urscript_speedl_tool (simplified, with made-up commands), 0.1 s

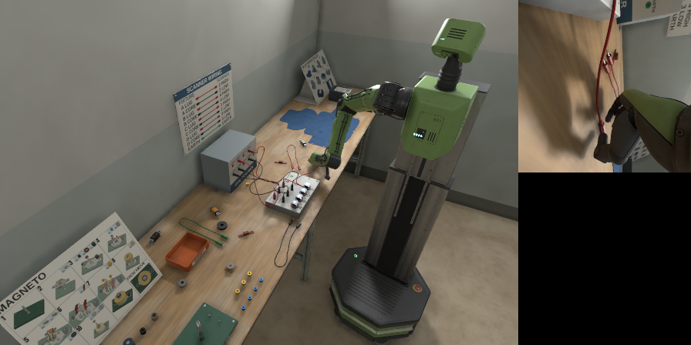R 317 1050 1453, 39 65 65, -85 -1 52, 13, tips 17 27 106, 17 67 107, 6 43 74, -10 40 66. Base. Camera 1059, -1 61 79, 100 1 0

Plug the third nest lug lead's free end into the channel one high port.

speedl(in_tool([0.008, 0.003, 0.011, 0.00, 0.00, 0.00]), a=5)
rq_move(221)
set_thumb([0.000, 0.000, 0.000])
set_index([0.000, 0.000, 0.000])
set_middle([0.000, 0.000, 0.000])
set_ring([0.000, 0.000, 0.000])
set_base([0.000, 0.000, 0.00])
